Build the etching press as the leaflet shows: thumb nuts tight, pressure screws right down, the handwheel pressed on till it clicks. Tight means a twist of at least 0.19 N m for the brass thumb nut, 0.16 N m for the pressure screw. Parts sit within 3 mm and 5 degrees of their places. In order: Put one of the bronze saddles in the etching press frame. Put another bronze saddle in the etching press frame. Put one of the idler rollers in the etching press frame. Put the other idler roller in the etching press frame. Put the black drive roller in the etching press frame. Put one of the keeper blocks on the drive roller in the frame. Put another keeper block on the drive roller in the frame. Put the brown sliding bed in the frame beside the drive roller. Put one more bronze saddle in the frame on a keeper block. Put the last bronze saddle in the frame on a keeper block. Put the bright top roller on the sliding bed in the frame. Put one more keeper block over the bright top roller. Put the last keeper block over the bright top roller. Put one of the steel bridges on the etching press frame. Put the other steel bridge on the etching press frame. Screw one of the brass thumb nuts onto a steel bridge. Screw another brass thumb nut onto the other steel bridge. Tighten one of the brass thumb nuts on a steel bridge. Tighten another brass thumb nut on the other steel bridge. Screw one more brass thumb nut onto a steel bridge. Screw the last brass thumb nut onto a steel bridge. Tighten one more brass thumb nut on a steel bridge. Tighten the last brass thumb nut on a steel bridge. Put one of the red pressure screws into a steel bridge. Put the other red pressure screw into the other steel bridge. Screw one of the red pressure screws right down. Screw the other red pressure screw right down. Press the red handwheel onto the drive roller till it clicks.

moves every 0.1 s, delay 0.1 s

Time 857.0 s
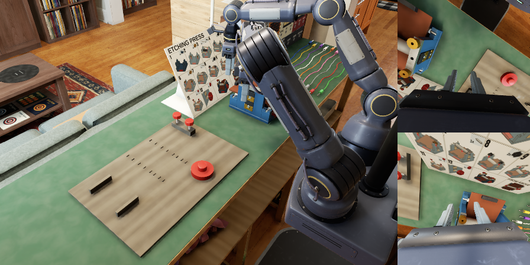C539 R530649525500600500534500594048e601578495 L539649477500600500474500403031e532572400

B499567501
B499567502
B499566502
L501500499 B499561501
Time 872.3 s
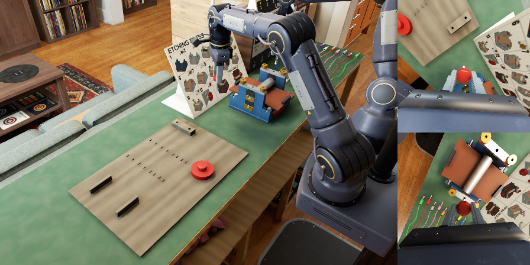C539 R584637546500600500400500504032e655565515 L524642503499600500467499594032e561571434

L536495510500463499500
L537495510500462500500
L536495510500462500500
L537495511500462500500
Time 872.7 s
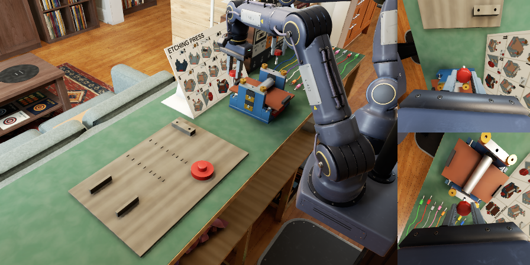C539 R584637546500600500400500504032e655565515 L539640508500600500422500563032e571568437

L537495510500462500500
L535494509501463500500e520497505
L528495508501470500500e515499504
L521496506500477500500
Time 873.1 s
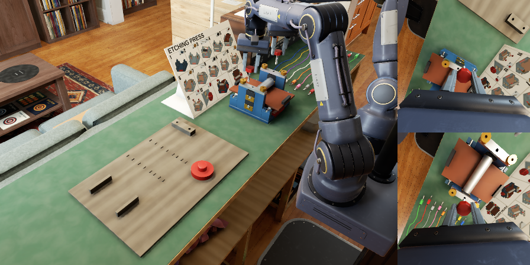C539 R584637546500600500400500504032e655565515 L554638512500600500401500516032e580567439

L512498502500487500500
L505499500
hold
L500499499500500500500
R500500499 L500500499
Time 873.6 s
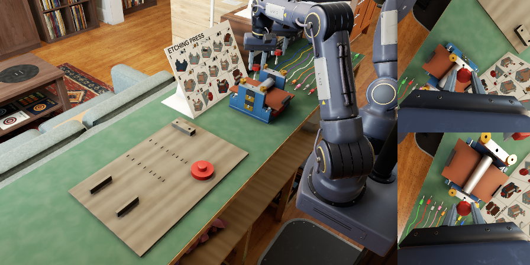C539 R584637546500600500400500504032e655565515 L557637513500600500400500504031e582567440

R500507503500499500500 L500507503500499500500
R500515508 L500515507
R500519507500499500500 L500519506500499500500
R500518502 L500518501
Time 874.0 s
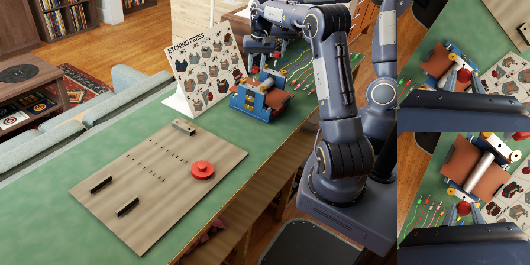C539 R584643548500600500400500503032e653566517 L557643516500600499400500503031e582569443

R501510498 L500511498
R501503498
hold
hold
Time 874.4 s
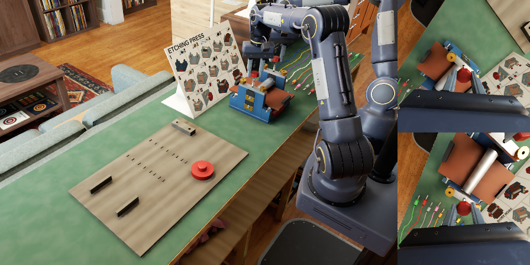C539 R584646548500600500400500502032e653566518 L557646516500600500400500503031e582570443

hold
hold
hold
L500499498
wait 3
R500500498 L501500498
R500502498 L500502498
R500504498 L500504498
R500504498 L500504498
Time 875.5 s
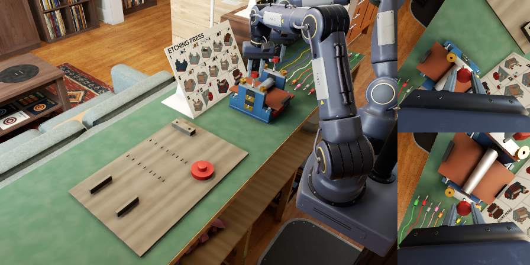C539 R584647548500600500400500502032e653567518 L557647516500600500400500503031e582570443

L500502499
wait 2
R501499499 L500499499
R501497499 L500497499
hold
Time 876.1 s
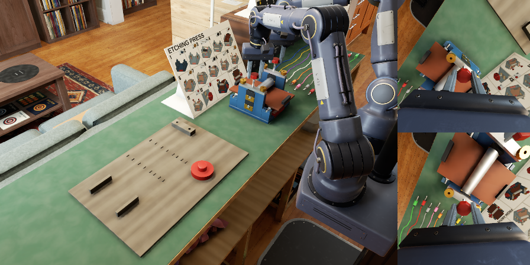C539 R584648548500600500400500502032e653567518 L557648516500600500400500503031e582570443

hold
R500498499 L500498498
R500499499500504500500 L500499498501504500500
R500500498500524500500 L500500499500524500500
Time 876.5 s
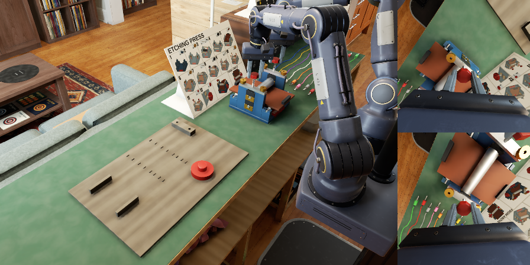C539 R584647548500600500400500505032e653567518 L557647516500600500400500505031e582569443

R500500499500545500500 L500500499500545500500
R500499499501555500500 L501500499500555500500
R500499499501556500500 L500499498500556500500
R500499499500556500500 L500500498500556500500
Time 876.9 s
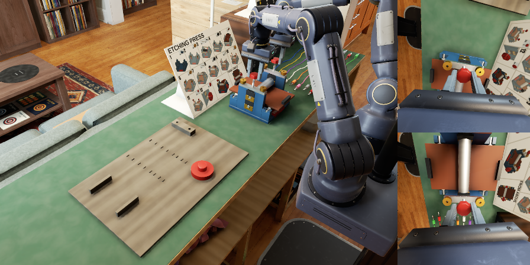C539 R584648548500600500429500570032e651565515 L557647516500600500429500570031e576570442

R500499499500558500500 L501500499500557500500
R500499500501556500500 L501500499500556500500
R501499500500558500500 L500500499500558499500
R501499500500557500500 L500500499500557499500
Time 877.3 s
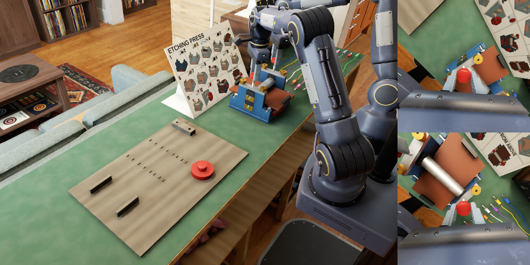C539 R584648548500600500506500600032e649564512 L557648515500600500506500600031e570571440

R501499500500557500500 L500500499500557500500
R501499500500557500500 L500500499500557500500
R501499500500557499500 L500500499500556500500
R501499500500557499500 L500500499500557500500
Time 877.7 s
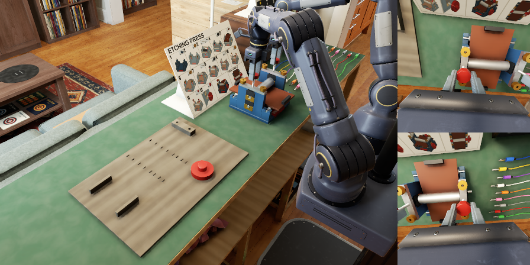C539 R584648548500600500578500563032e647563509 L557648515500600500578500563031e565573439

R501499500500558500500 L500500499500558500500
R502499499501556500500 L501500499500556500500e484508498
R502499499501558499500 L501500499500558500500
R502499499500557499500 L500500499500557500500
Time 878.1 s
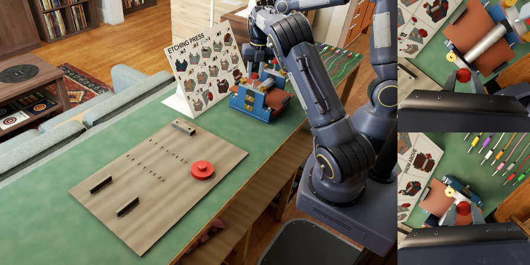C539 R584648548500600500599500483032e644562506 L557648515500600500599500483031e559576438

R502499499500558500500 L500500499500558499500
R502499499500557499500 L500500499500557499500
R502499499500556499500 L500500499500556500500
R502499499500557499500 L500500499500557500500
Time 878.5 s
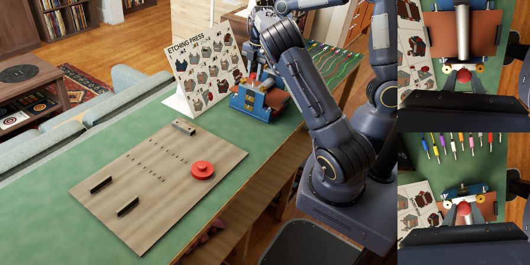C539 R584648548499600500552500415032e641561502 L557648515500600500552500415031e554578438

R502499499500557499500 L500500499500557500500
R502499498500558499500 L500500499500558500500
R501499498500553499500 L500500499500553500500
R501499499500534499500 L500499499500534500500
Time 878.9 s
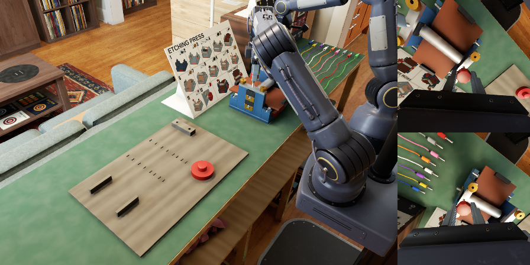C539 R584648548500600500473500404032e637560498 L557648515500600500473500404031e550582438

hold
R502499499500502500500
L500499498500500500500
hold
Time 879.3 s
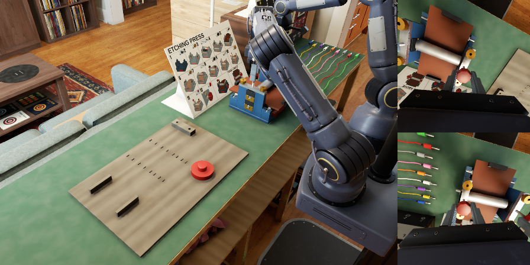C539 R584648548500600500462500407032e637560497 L557648515500600500463500407031e549582438

R501499499500500500515 L500499498500500500514
R501499499500500500508 L500499498500500500508
hold
hold
hold
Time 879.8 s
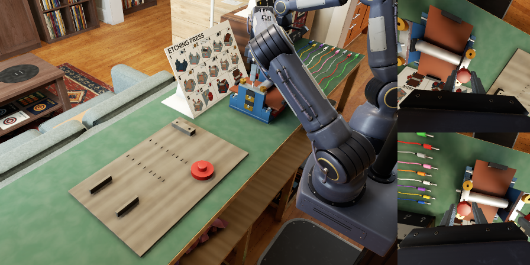C539 R584648548500600500462500407040e637560497 L557648515500600500462500407038e549582437

L501500499
R501500498500496500500 L501500499500496500500
R501500498500476500500 L501500499500477500500
R501499499500455500500 L501499499500456500500
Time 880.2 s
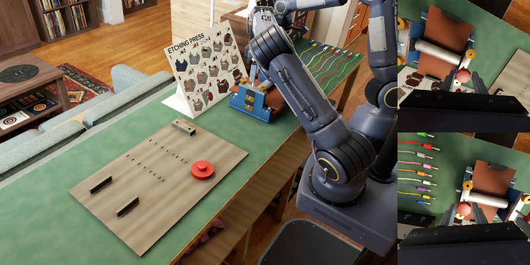C539 R584648548500600500468500405040e637560498 L557648515500600500468500405039e550581438

R501499500500445500500 L502499499500445500500e508495502
R500499500500443500500 L501499499500443500500
R500499499500442500500 L500499499500442500500
R500499499500443500500 L501498499500443500500
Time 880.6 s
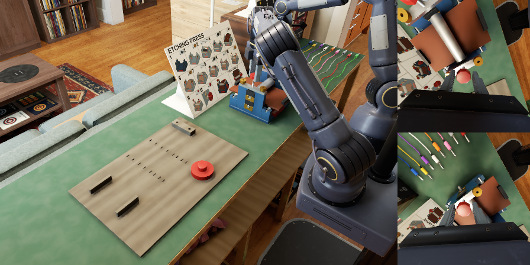C539 R584648548500600500547500412040e641561502 L557648515500600500546500411039e554578438

R500499499500444500500 L501499499500444500500
R500499499500444500500 L501499499500444500500
R500499499500443500500 L500499499500443500500
R500499499500443500500 L500499499500443500500
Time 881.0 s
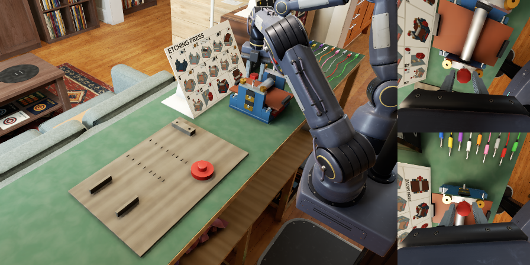C539 R584648548500600500597500475040e644562506 L557648515501600500597499474039e559575438

R500499499500442500500 L500499499500442500500
R501499499500443500500 L501499499500443500500
R501499498500444500500 L501499499500443501500
R500499498500444500500 L500500498500444501500e509497503
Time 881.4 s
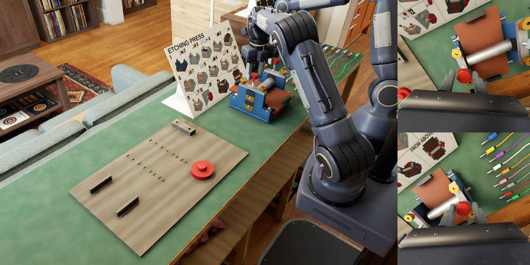C539 R584648548500600500583500556040e647563509 L557648516500600500583500556039e565573439

R500500499500443500500 L500500498500443500500
R500500499500444500500 L500499499500444500500
R500499499500444500500 L500499499500444500500
R500499498500442500500 L501499499501442500500
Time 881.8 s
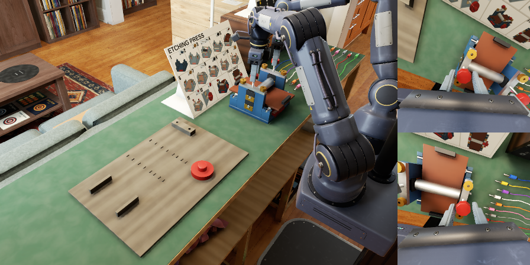C539 R584648548500600500513500599040e649564513 L557648516500600500513500599039e570571440

R500499498500443500500 L500499498501443500500
R501499498500443500500 L500499498500444500500
R501499499500444501500 L500500499500444500500
R500499499500443501500 L501500499500443500500
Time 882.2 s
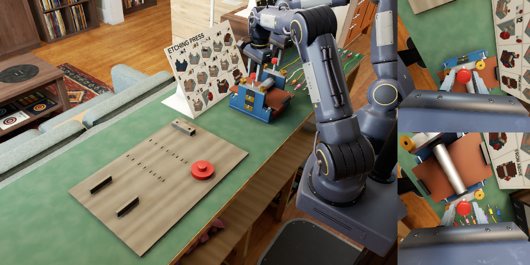C539 R584648548500600500435500576040e651565515 L557648515500600500435500576039e576570442

R500499499500442500500 L501499499500443500500
R500499499500446500460 L500499498500446500460
R500499499501466500500 L500499498500466500500
R500499498501488500500 L500499498500488500500
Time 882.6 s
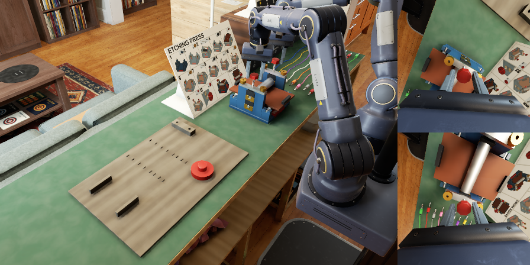C539 R584648549500600499400500507040e653567518 L557648515500600500400500507039e581570443

R500499498500498500500
hold
hold
R501499499500504500500 L500499499500504501500
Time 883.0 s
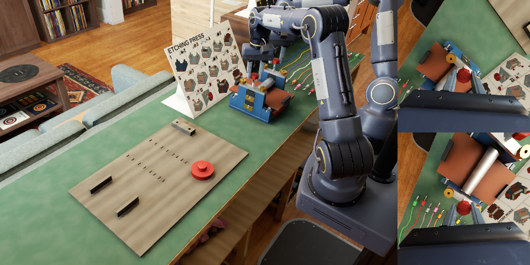C539 R584648548500600500400500503032e653567518 L557648515500600500400500503032e582570443

R501500499500524500500 L500499499500523500500
R501500499500545500500 L500499499500545500500
R501500499500554500500 L500499498500554500500
R501500499500556500500 L500499498500556500500
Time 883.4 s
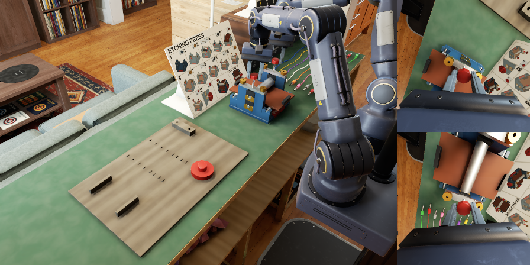C539 R584648548500600500410500545032e652566516 L557648515500600500411500545031e578570442

R501500499500558500500 L500499499500558500500
R500500499500557500500 L500499499500557500500
R500500499500558499500 L500499499500558500500
R500500499500558499500 L500499499500557500500
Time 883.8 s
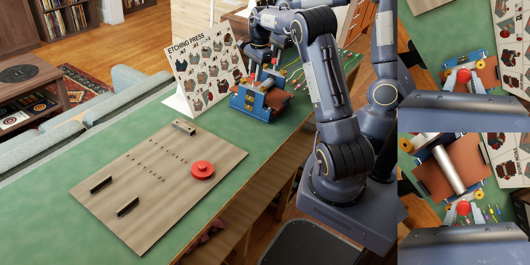C539 R584648548500600500474500596032e650564513 L557648515500600500474500597031e572571441

R501500499500558500500 L500499499500558500500
R501500499500557500500 L500499499500557500500e482505496
R501500499500557500500 L500499499500557499500
R501500499500557500500 L500499499500556499500
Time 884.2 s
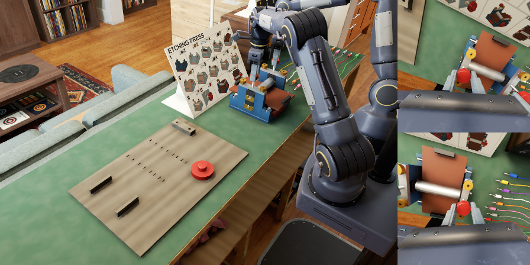C539 R584648548500600500555500584032e647563510 L557648515499600500555500583031e565573439

R501500499500558500500 L500499499500558500500
R501500499500557500500 L500499499500558500500
R501500500500558500500 L500500499500558500500
R501500500500558500500 L500499499500557500500
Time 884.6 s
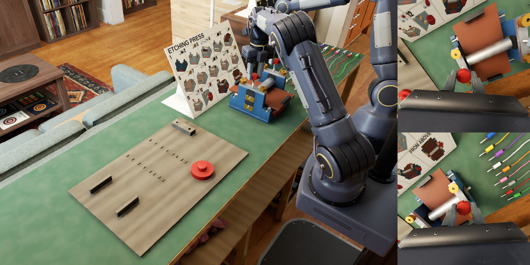C539 R584648548500600500599500514032e645562507 L557648515500600500599500513031e560575438

R501500500500557499500 L500499499500556500500
R501500500500557499500 L500499499500557500500
R501500499500556500500 L500499499500557500500
R501500499500557499500 L500499499500557499500
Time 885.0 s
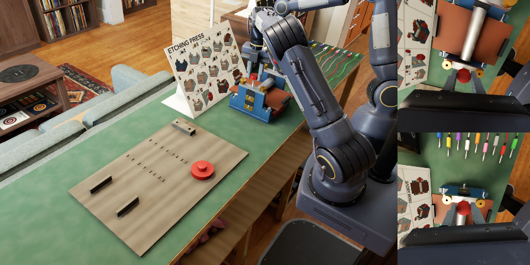C539 R584648548500600500576500435032e642561503 L557649515500600500576500435031e555578438

R501500499500557499500 L500499499500557499500
R501500499500556499500 L500499499500556500500
R502500499500558500500 L500499499500557500500
R502500499500554500500 L500499499500553500500e488511501
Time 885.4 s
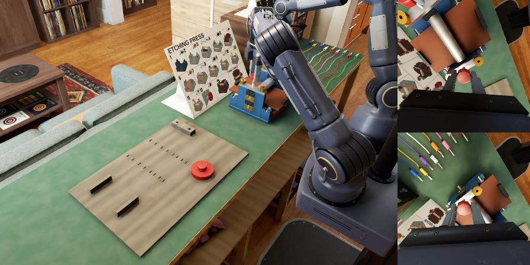C539 R584649548500600500502500400032e638560499 L557649515500600500502500400031e551581438

R501500499500533499500 L500499499500534500500
R501500499500512499500
hold
hold
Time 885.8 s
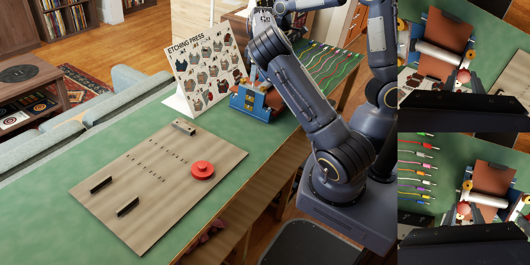C539 R584649548500600500463500407032e636560497 L557649515501600500462500407031e548583438

R501499499500500500514 L500499499500500501514
R501499499500500500508 L500499499500500501508
hold
hold
hold
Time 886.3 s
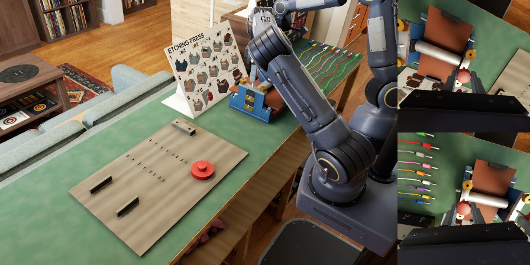C539 R584649548500600500462500407036e636560497 L557649515500600500462500408034e548583438

hold
R501499498500487500500 L502500499500487500500
R501499499500465500500 L502500498500465500500
R501500499500449500500 L501499498500448500500
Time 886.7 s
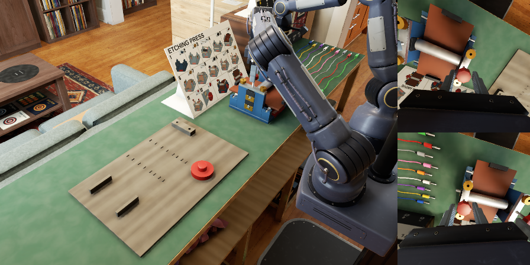C539 R584649548500600500476500403040e637560499 L557649516500600500476500403039e550582438

R500500499500444500500 L501499499500444500500
R500499499500443500500 L501499500500443500500
R500498499500443500500 L500499499500443500500
R501499499500444500500 L500499499500443500500
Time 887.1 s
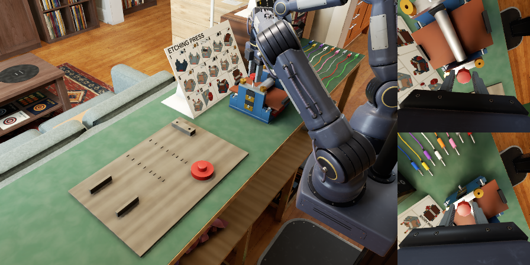C539 R584649548500600500555500417040e641561503 L557649516500600500555500417039e555578438

R501500499500444500500 L500500498500444500500
R501500499500443500500 L500499499500444500500
R500499499500443500500 L501499499500443500500e509496501
R500499499500443500500 L501499499500442500500
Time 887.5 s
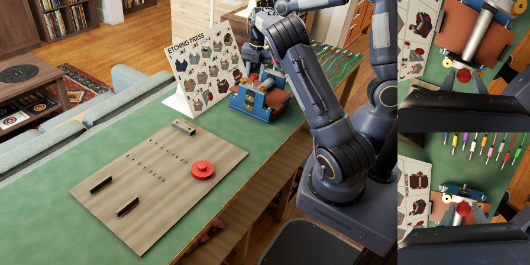C539 R584649548500600500599500486040e644562507 L557649516500600500599500485039e560575438

R500499499500443500500 L500500498500443500500
R500499498500443500500 L500499499500443500500
R501499498500443500500 L501499499500444500500
R501499499500443500500 L500499499500444500500
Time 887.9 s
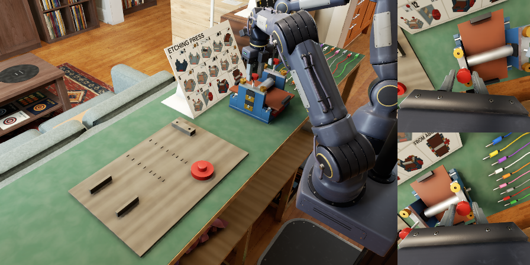C539 R584649548500600500577500564040e647563510 L557649516500600500577500564039e565573439

R500499499500443500500 L500499498500443500500
R500499499500444500500 L500499498500443501500
R500499498500444500500 L501499499500443501500
R500499499500444500500 L501500499500444500500
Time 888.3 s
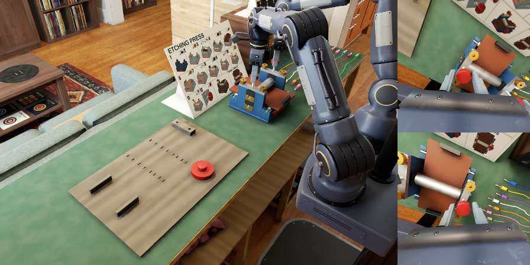C539 R584649548500600500502500600040e649564513 L557649515500600500502500600039e571571441

R500499499500444500500 L500500499501444500500
R500500499500444500500 L499499498500444500500
R501500498500443500500 L500499498500444500500
R501499499500443500500 L501499499500443500500
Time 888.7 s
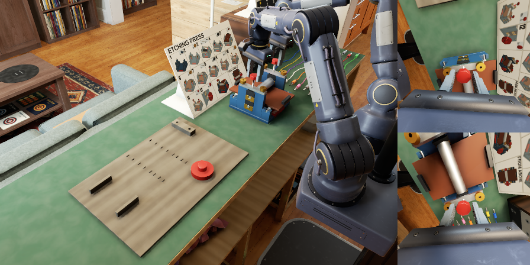C539 R584649548500600500427500568040e651566516 L557649515500600500427500568039e577570442

R500499498500443500500 L501499499500443500500e511500504
R500499499500456501460 L500499498500456500460
R500499498500478501500 L500500498500479501500
hold
